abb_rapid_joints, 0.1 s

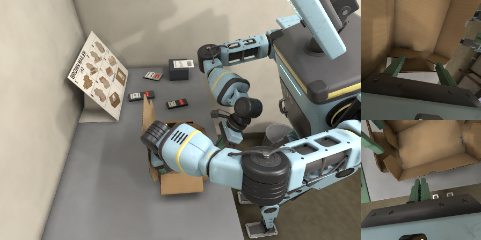R joints 105 3 -94 113 -128 92 113, 394 84 97, 44 12 -89, -1 -99 -14, 3. L joints 121 24 -110 70 -67 88 -47, 545 171 97, -30 0 -95, -95 -1 30, 81. Torso joints 418. Base. Camera 567 600 801, -5 -69 -72, -100 7 0
T_ROB_R: MoveAbsJ [105.4,2.8,-94.5,113.5,-127.9,91.9,112.9], vmax, fine, tool0;
T_ROB_R: g_MoveTo 3.5;
T_ROB_L: MoveAbsJ [120.5,23.5,-110.0,70.3,-66.8,87.6,-46.7], vmax, fine, tool0;
T_ROB_L: g_MoveTo 80.7;
Set_torso [418.5];
Set_base [0.0,0.0,0.0];

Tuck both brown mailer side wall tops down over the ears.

T_ROB_R: MoveAbsJ [101.5,1.4,-94.8,115.4,-131.3,87.4,117.7], vmax, fine, tool0;
T_ROB_R: g_MoveTo 0.3;
T_ROB_L: MoveAbsJ [119.3,22.6,-110.3,68.2,-66.3,88.2,-48.1], vmax, fine, tool0;
T_ROB_L: g_MoveTo 81.9;
Set_base [0.0,-0.1,0.0];
